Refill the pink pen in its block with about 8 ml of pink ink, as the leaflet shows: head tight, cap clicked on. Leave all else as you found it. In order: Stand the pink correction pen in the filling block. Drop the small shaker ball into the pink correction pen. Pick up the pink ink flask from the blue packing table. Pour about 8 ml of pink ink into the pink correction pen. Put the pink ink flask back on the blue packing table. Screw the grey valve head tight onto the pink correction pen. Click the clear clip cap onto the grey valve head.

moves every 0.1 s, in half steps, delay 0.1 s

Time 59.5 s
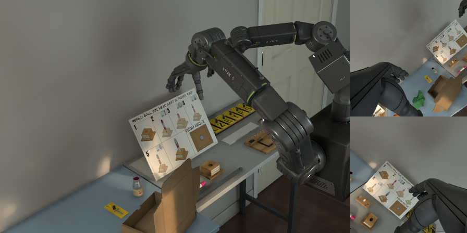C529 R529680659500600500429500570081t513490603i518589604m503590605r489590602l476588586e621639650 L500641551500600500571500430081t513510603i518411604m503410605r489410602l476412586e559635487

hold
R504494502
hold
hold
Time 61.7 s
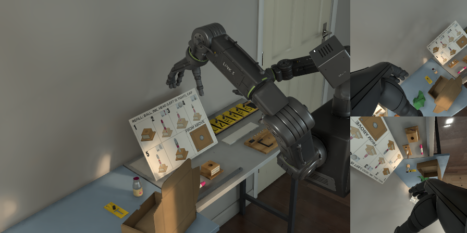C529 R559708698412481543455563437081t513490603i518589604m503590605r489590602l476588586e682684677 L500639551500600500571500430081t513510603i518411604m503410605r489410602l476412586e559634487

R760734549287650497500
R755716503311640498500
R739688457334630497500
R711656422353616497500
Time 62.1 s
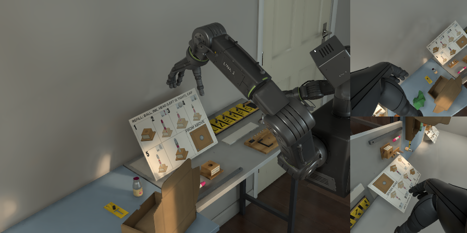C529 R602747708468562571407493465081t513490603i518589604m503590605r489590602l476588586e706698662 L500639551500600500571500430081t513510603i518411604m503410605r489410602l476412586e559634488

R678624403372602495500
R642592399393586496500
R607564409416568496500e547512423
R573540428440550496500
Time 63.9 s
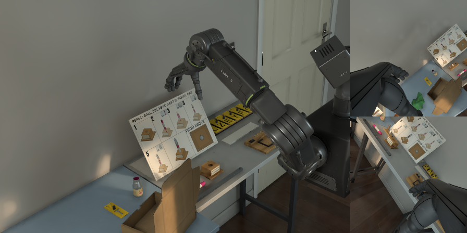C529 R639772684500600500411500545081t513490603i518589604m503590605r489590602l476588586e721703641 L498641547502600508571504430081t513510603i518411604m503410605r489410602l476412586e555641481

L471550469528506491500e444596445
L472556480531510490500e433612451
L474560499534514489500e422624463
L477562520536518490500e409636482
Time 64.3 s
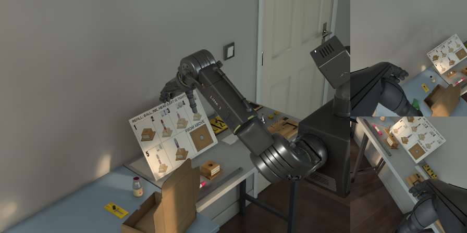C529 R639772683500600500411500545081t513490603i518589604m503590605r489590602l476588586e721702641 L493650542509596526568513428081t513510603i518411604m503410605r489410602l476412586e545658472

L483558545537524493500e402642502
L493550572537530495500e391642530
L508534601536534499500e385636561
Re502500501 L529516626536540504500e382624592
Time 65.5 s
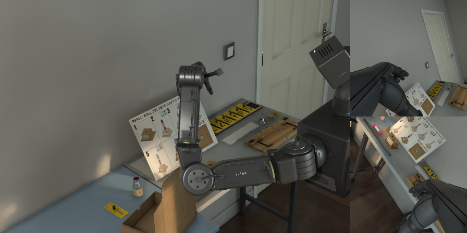C529 R638772684500600500411500545081t513490603i518589604m503590605r489590602l476588586e721703641 L526658613539582541517537409081t513510603i518411604m503410605r489410602l476412586e501692533

L729604698449516514500e542418698
L724624663451508525500e562416679
L708636626456502537500e578418663
L682644597464496545500e592418643
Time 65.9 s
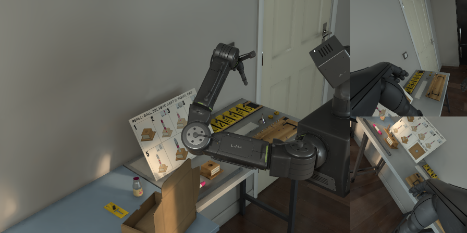C529 R639773684500600500411500545081t513490603i518589604m503590605r489590602l476588586e721702641 L557673640534593516508514401081t513510603i518411604m503410605r489410602l476412586e510679563

L652646571470494550500e600422622
L619642552478492552500e601428600
L588632535484492552500e599436582
L560618524490490550500e592448568
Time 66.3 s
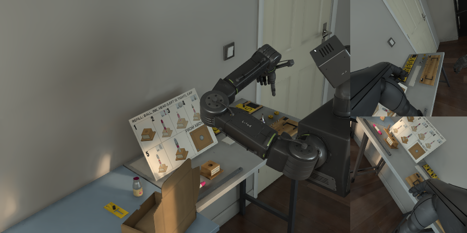C529 R639773684500600500411500545081t513490603i518589604m503590605r489590602l476588586e721702641 L582696652508600500508499400081t513510603i518411604m503410605r489410602l476412586e525667581

L539602516494492546500e585460555
L522584510499492539500e573468543
L512564508501494531500e561474531
L505546504502496523500e545482521
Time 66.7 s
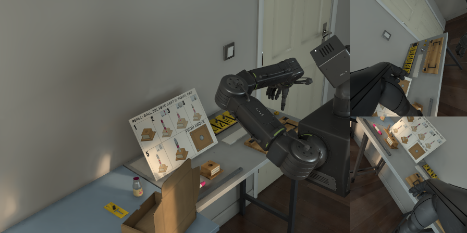C529 R639773684500600500411500545081t513490603i518589604m503590605r489590602l476588586e721702641 L588712655483598496513498401081t513510603i518411604m503410605r489410602l476412586e537661589

L502528501501498516500
R499498497
hold
hold
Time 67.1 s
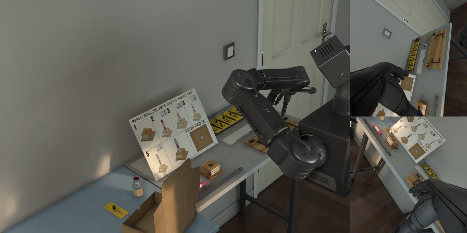C529 R639772684500600500411500545081t513490603i518589604m503590605r489590602l476588586e721703641 L588717656474597496514500401081t513510603i518411604m503410605r489410602l476412586e541660590

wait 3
L501498494
L499498493
hold
hold
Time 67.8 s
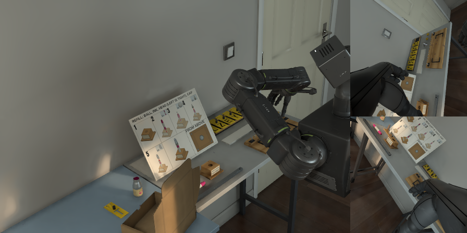C529 R639773684500600500411500545081t513490603i518589604m503590605r489590602l476588586e721703641 L588717655474597496514500401081t513510603i518411604m503410605r489410602l476412586e541660590

L500498496
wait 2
B500500501
B503498507
B507495518
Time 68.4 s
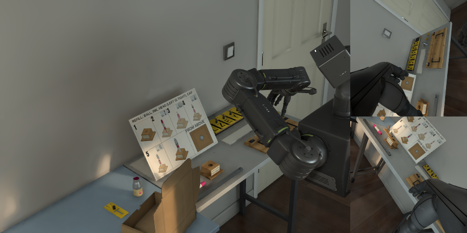C529 R637772684500600500410500543081t513490603i518589604m503590605r489590602l476588586e720703642 L586717655474596496516500401081t513510603i518411604m503410605r489410602l476412586e540660590

B513491531
B517488542
B522485552
B525483561
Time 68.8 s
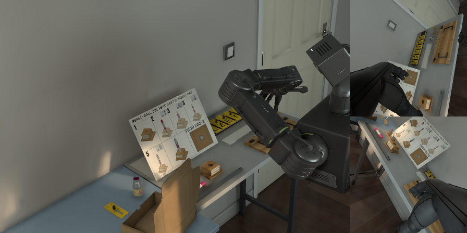C529 R621772693500600500406500533081t513490603i518589604m503590605r489590602l476588586e708702661 L574717658475596493526500404081t513510603i518411604m503410605r489410602l476412586e536660588

B529481569
B531480574
B532480578
B532480579
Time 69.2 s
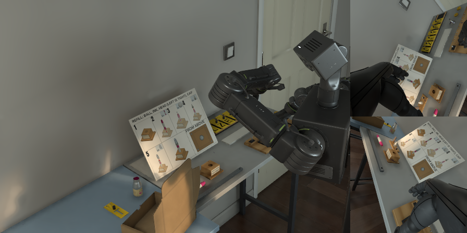C529 R588773703500600500401500512081t513490603i518589604m503590605r489590602l476588586e680703690 L550717659477597488547500412081t513510603i518411604m503410605r489410602l476412586e527660582

B532479578
B531480574
B529481569
B526483563
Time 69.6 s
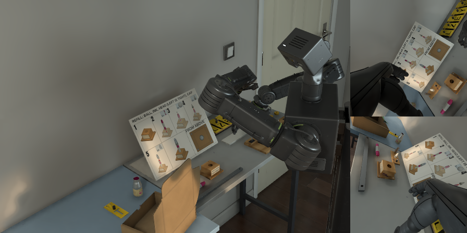C529 R553773706500600500401500490081t513490603i518589604m503590605r489590602l476588586e645703713 L525717655480597483565500424081t513510603i518411604m503410605r489410602l476412586e520660574

B523485555
B518488544
B513491533
B508494521
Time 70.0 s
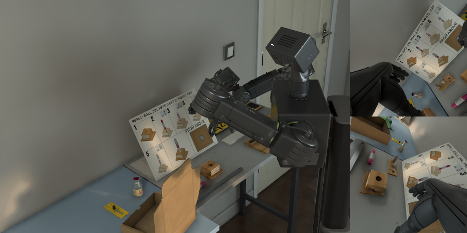C529 R530773704500600500403500476081t513490603i518589604m503590605r489590602l476588586e622703724 L510717649483597480575500434081t513510603i518411604m503410605r489410602l476412586e517659568

hold
hold
hold
hold
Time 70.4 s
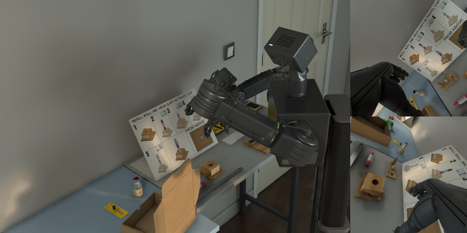C529 R529772703500600500403500475081t513490603i518589604m503590605r489590602l476588586e619703725 L509717648483597480576500435081t513510603i518411604m503410605r489410602l476412586e517659568

hold
hold
hold
hold
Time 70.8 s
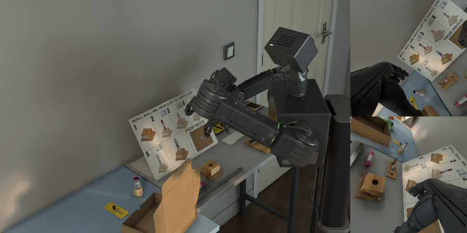C529 R528773703500600500403500475081t513490603i518589604m503590605r489590602l476588586e619703725 L509717648483597480576500435081t513510603i518411604m503410605r489410602l476412586e517660568

hold
hold
Li501500500r500507501l500501501
Lm501500500r500532497l501517506
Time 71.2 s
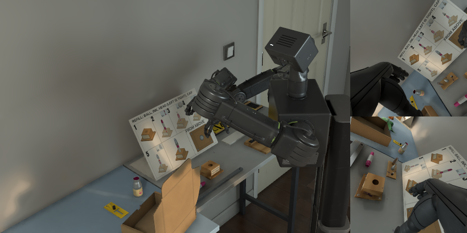C529 R529772703500600500403500475081t513490603i518589604m503590605r489590602l476588586e619703725 L509717648483597480576500435081t513510603i518411604m503410605r490412602l476412586e517660568

Li502500500m502500500r501553476l505544499
Lr502545460l506552476
Lr501521460l504533460
Lr501503477l501509469
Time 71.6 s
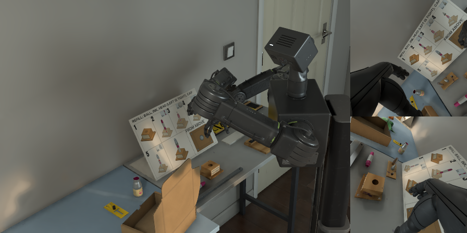C529 R529772703500600500403500475081t513490603i518589604m503590605r489590602l476588586e619703725 L509717648483597480576500435081t513511603i520411604m505410605r491467561l482468558e517660568

Lr500500492l500500487
Lr500500497l500500496
hold
Ri501500500r500493501l500499501
Rm501500500r500468497l501483506 Ll501500499
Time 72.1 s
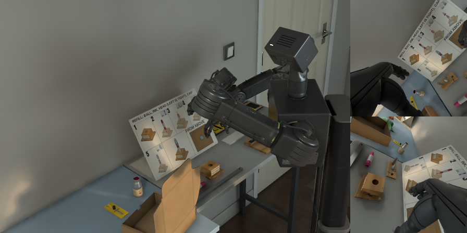C529 R529773703500600500403500475081t513490603i518589604m503590605r490588602l476588586e619703725 L509717648483597480576500435081t513511603i520411604m505410605r491467556l482468551e517660568

Ri502500500m502500500r501447476l505456499
Rr502456458l506448476
Rr501479462l504467460
Rl501491469
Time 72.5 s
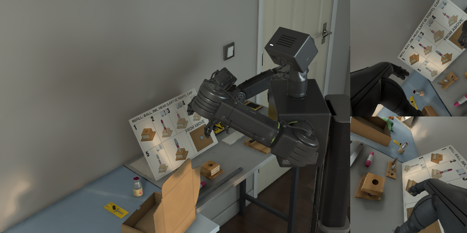C529 R529772703500600500403500475081t513489603i520589604m505590605r491534561l482532558e619703725 L509717648483597480576500435081t513511603i520411604m505410605r491467555l482468551e517660568

Rl500501485
Rr500500498
R515496487500504500500t500505501i500492501m500494500r500500496 L502512496t500495501i500508501m500506500
R540494470500512500500t500511501i500486501m500489500 L501532498t500489501i500514501m500511500
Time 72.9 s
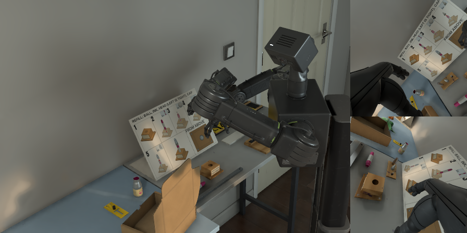C529 R529772703500600500403500476080t513493604i520583605m505586605r491534557l482533550e619703725 L509718648483597480576500435080t513507604i520417605m505414605r491467555l482468551e516660568

R548492463500516500500t500511501i500487500m500488500 L499564497500502500500t500489501i500513500m500512500
R539494470t500512500i500489500m500488500 L498592499t500488500i500511500m500512500
Rt500512500i500488500m500488500 L496614498500504500500t500488500i500512500m500512500e472582513
Rt500512500i500488500m500488500 L496626500t500488500i500511500m500512500e464620510
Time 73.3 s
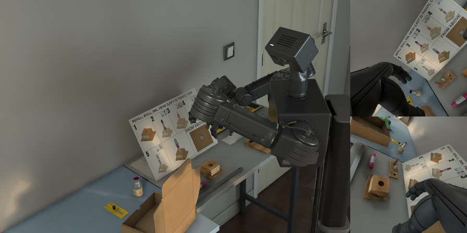C529 R535772698500600500402500482052t513506605i520569605m505572605r491533555l482533550e626704721 L508730648483596480575500434052t513494605i520431605m505428605r491467555l482468551e514667570

Rt500512500i500488500m500488500 L496630500502506501500t500489500i500505500m500510500e464648501
Rt500511500i500495500m500488500 L496632500t500496500i500503500m500505500e472666498
Rt500510500i500495500m500495500 L498632499502504501500t500497500i500502500m500503500e486664493
Rt500503500i500496500m500495500 L499632497502504501500t500498500i500503500m500502500e499658493
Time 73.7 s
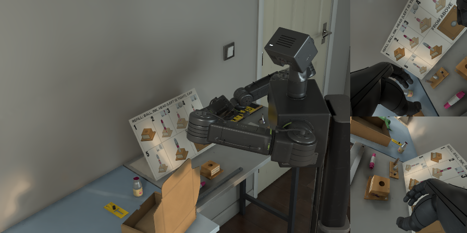C529 R535772698500600500402500482026t513520605i520559605m505558605r491533555l482533550e626704721 L507751649483597481573500432035t513485605i520438605m505437605r491467555l482468551e509691570

Rt500501500i500499500m500499500 L499632497t501487498i499507499m500507498r500499498l500500498e511654490
R503498499t500508498i500496499m500494498l500500499 L498632499502504501500t500497500i500501500m500502500r500499500l500500499e524654487
Rt500502500i500499500m500499500l501500500 L496632498t500502500i500498500m500498500r500500501e536654484
Rt500507498i500496499m500497499l501500499 L496632498502504501500l500500501e550650484
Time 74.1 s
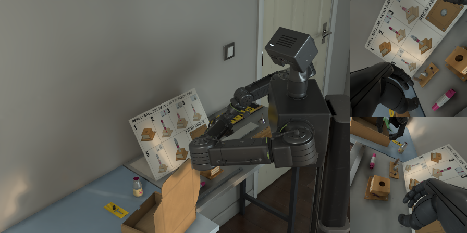C529 R535772699500600500402500482017t513525604i520555605m505554604r491533555l482533550e626704721 L506772649483597481572500431027t513480604i519440605m505440605r491466555l482468549e511715568

Rt500498501i500501501m500501501l501500500 L497624496e556634484
Ri500501500 L497606496499504502500e554608488
L497576496e541574493
Rm500501500 L499544497e526544497
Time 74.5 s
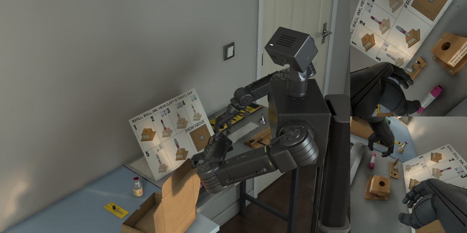C529 R535772698500600500402500482019t513523605i520555605m505555605r491533555l483533550e626704721 L506790649482597481571499429032t513483604i520439605m505438605r491466556l482468550e520734566

L499520497e512520497
L501506498502500501500
hold
hold
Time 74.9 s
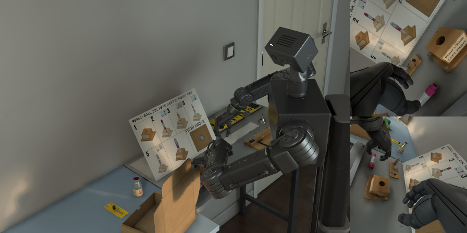C529 R535772698500600500402500482020t513523605i520555605m505556605r491533555l483533550e626704721 L505792649482597482571500429032t513483604i520439605m505438605r491466556l482468550e521736566

L502498496
hold
hold
R504498495
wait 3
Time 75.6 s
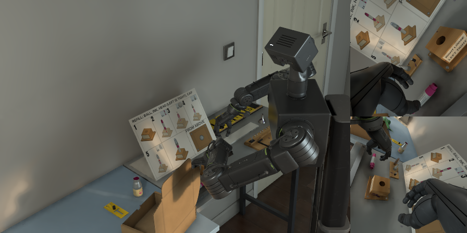C529 R535772698500600500402500482020t513523605i520555605m505556605r491533555l483533550e626704721 L505792649482597482571500429032t513483604i520439605m505438605r491466556l482468550e521736566

hold
L503510499
L502522501e514520502
L502536501e526534501
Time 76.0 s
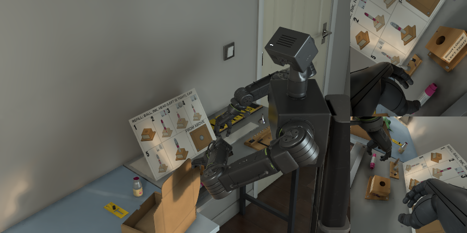C529 R535772698500600500402500482020t513523605i520555605m505556605r491533555l483533550e626704721 L505794649482597482571500429032t513483604i520439605m505438605r491466556l482468550e522737566

L502544501e535544501
L503544499e535542501
L503538499e532536502
L504530497e526528501
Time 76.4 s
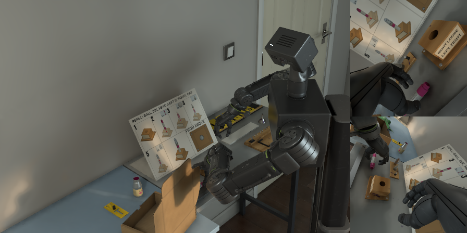C529 R535772698500600500402500482020t513523605i520555605m505556605r491533555l483533550e626704721 L505801650482597481571500429032t513483604i520439605m505438605r491466556l482468550e527744566

L503522499e522522501
Le513514500
L502506496
hold
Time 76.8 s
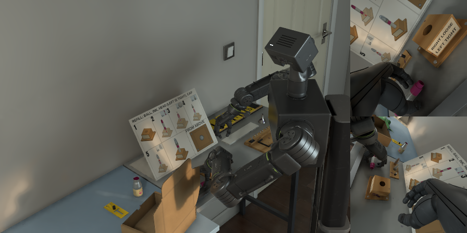C529 R535772698500600500402500482020t513523605i520555605m505556605r491533555l483533550e626704721 L506804650482597482571500429032t513483604i520439605m505438605r491466556l482468550e529747566

hold
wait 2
Lt500495500i500504500m500504500
hold
Lt500495500i500504500m500504500
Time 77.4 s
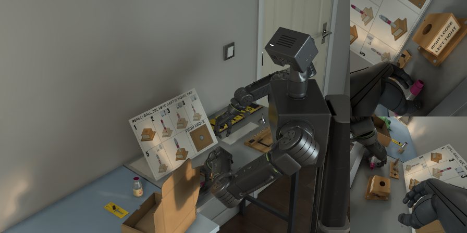C529 R535772698500600500402500482020t513523605i520555605m505556605r491533555l483533550e626704721 L505804649482597482571500429026t513480604i520441605m505441605r491466556l482468550e529747566

Lt500496500i500505500m500504500
Lt500496500m500504500
Li500505500m500504500
Lt500497500i500505500m500504500
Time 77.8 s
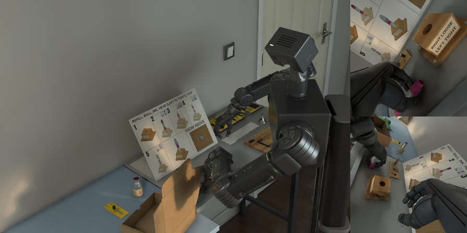C529 R535772698500600500402500482020t513523605i520555605m505556605r491533555l483533550e626704721 L505804649482597482571500429017t513475604i520446605m505446605r491466556l482468550e529747566

Lt500496500i500505500m500504500
L503500499t500501500i500501500m500505500
Lt500496499i500502499m500501499r500500499
Lt501489497i499505498m500502498r500500498l500499498
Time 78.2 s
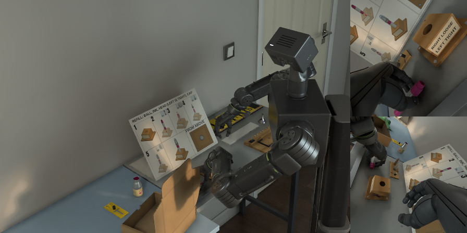C529 R535772698500600500402500482020t513523605i520555605m505556605r491533555l483533550e626704721 L505804649481597482571500429015t513476605i520448606m505449605r491466556l482468550e529747566

Lt501483495i499507498m500504498r500500497l501500498
L501492498504500497500i499507498m500506498l501500498
L500480496511496494500i499508497m499507497r500500498l501500498
L500464496520492490500r500500498
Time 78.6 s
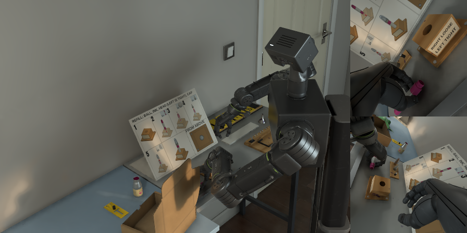C529 R535772698500600500402500482020t513523605i520555605m505556605r491533555l483533550e626704721 L505803650483597483571501430013t513473604i520449605m505448605r492466553l482467548e529747565

L500448496531488486500r500500498l500500498
L502440496538486480500
L503438499541486479500i499508498m500506498r500500498l500500498
L505444504541484478500
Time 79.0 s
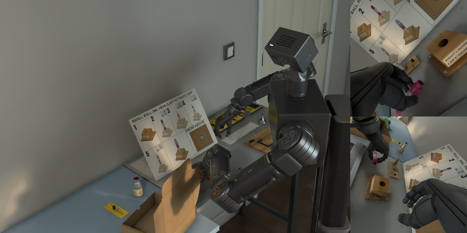C529 R535772698500600500402500482020t513523605i520555605m505556605r491533555l483533550e626704721 L506794650493600501576506435012t513473604i520449605m505448605r492466551l482467545e529748558

L507450512541484478500r500500498l500499498
L511458519543484478500e515514478
L513464524543484478500
L516468527543484478500t502486495r500499499l500499499
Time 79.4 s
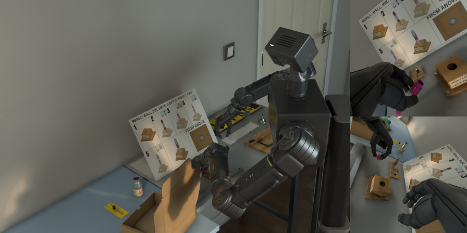C529 R535772698500600500402500482020t513523605i520555605m505556605r491533555l483533550e626704721 L508786654505596526583511446012t512473604i520449606m505448605r492466549l482466544e531750554

L515470529543484478500
L517472530543484478500
L517472530543484478500
L519474531543484478500r500499499
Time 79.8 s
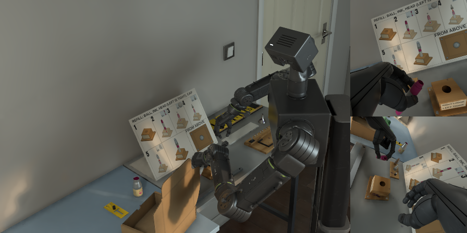C529 R535772698500600500402500482020t513523605i520555605m505556605r491533555l483533550e626704721 L510782659512588546588511454012t513473604i520449606m505448605r492466548l482465543e536754553

L519474531543484478500
L519476531543484478500
L519478531543484478500
L519482531543484478500e552530516
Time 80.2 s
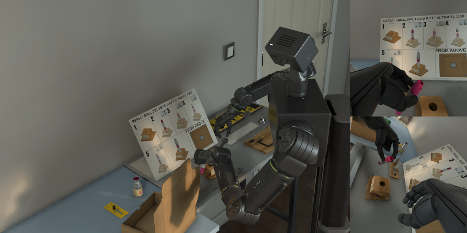C529 R535772698500600500402500482020t513523605i520555605m505556605r491533555l483533550e626704721 L513778666518571569594509466012t513473604i520449606m505448605r492465547l482465543e543759554

L519486531543484478500e557530520
L518492533543484478500e564530523
L520498534543484478500e566528529
L519504531541484479500e559522525
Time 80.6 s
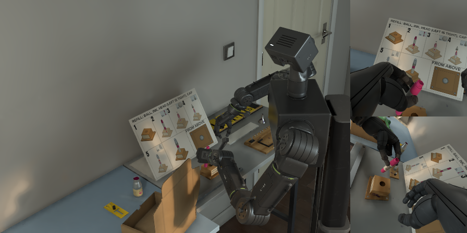C529 R535772698500600500402500482020t513523605i520555605m505556605r491533555l483533550e626704721 L515776671519553583597505475012t513473604i520449606m505448605r492465547l482465543e552764558

L517508526534486483500e547514522
L512506517524490487500e532508517
L509504509514494493500e517504510
Le508502506
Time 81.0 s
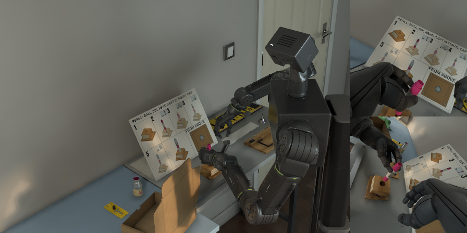C529 R535772698500600500402500482020t513523605i520555605m505556605r491533555l483533550e626704721 L517777675517538591598500482012t513473604i520449606m505448605r492465547l482465543e558766560

hold
hold
hold
R480494486500510500500e476502513 L502502496503500499500t503486495i498509496r500499500
R455490472500518500500e441500527 L502508496504500497500e499500497
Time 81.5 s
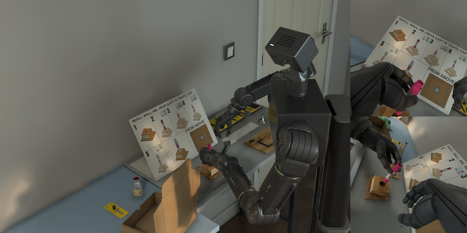C529 R535771698500600500401500483020t513523605i520555605m505556605r491533555l482533550e626704721 L518777676517537591598500482012t513473604i520449605m505448605r492464547l482465543e559766561

R423490453502530501500e384490549 L502516496505500498500e499500497
R397496441502538501500e327472558 L502522496506500496500e501500498
R381504433501542503500e278454548 L502530496e501500498
R374514430501542503500e259454524 L502538496e500500500
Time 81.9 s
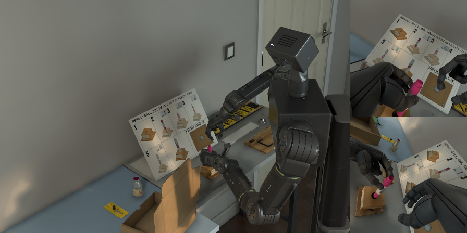C529 R521771691501600501400501501020t513523605i520555605m505556605r491533555l482533550e602700730 L518780675517534593598499482012t514473604i519449605m505449605r492464547l482465543e559766560

R374526425501542503500e262476494 L502546496e498500504
R377536423498540504500e281504468 L504552497t499487496e501500507
R388556428498536504500 L503544499e501500507
R402574436498532504500 L503532499e501500507
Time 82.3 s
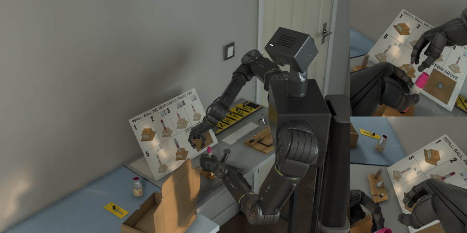C529 R501777680501600501403500523020t513523605i520555605m505556605r491533555l482533550e566698727 L518787675517533593598499482010t517472604i519449605m505451604r492464547l482465543e559766560

R428582451499524502500 Lt496488496m500503499e500498504
R452576466499518502500
R475554482
hold
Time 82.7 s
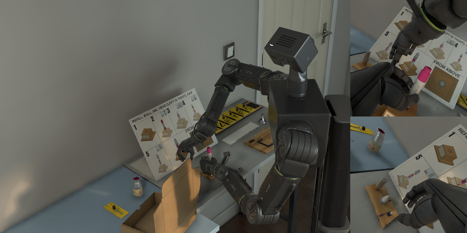C529 R491789673500600500406500534020t513523605i520555605m505556605r491533555l482533550e549704719 L518788675517533593598499482010t516472604i519448605m505451604r492464547l482465543e559766561

Lt495487496
hold
L502506501
hold
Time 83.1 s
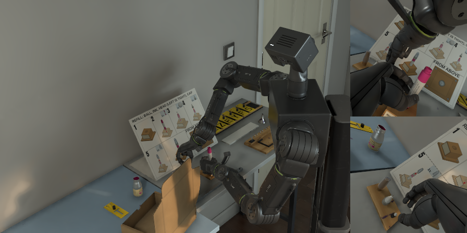C529 R491790673500600500406500534020t513523605i520555605m505556605r491533555l482533550e549705718 L518788675517533593598499482011t515473604i519449605m505451604r492464547l482465543e559766561

hold
Lt495487496i499509498
R502500501
R501500503
hold
